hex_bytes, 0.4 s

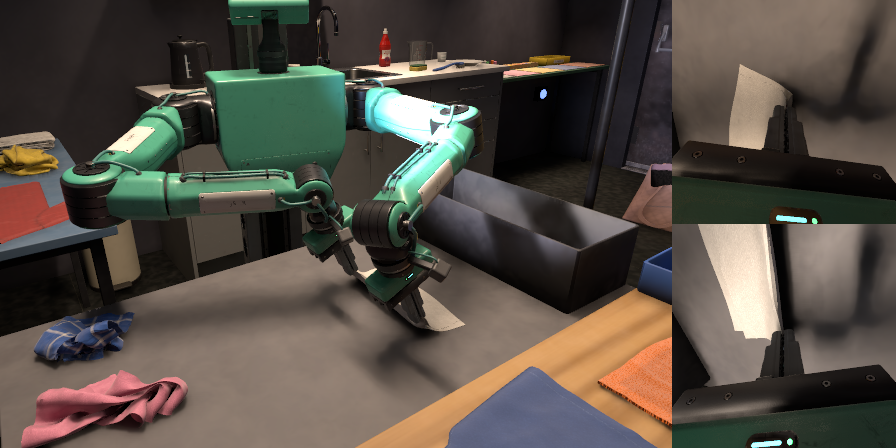R 21 490 909, 34 91 23, -76 41 -51, 2. L 131 489 735, 33 92 22, -76 40 -51, 2. Base. Camera 534, -1 40 92, 100 2 0

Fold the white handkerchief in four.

80297A81A89F7F2804FFF7F297E82B8A27FB81AF3F800800800
